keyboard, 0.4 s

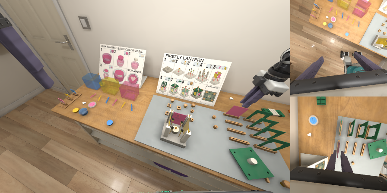R 542 403 340, -1 100 -1, -34 -1 -94, 18. L -300 139 169, 0 100 0, 98 0 22, 128. Base. Camera 543, 0 72 70, 100 0 0

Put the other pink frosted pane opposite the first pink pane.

R> d3 f6 w1
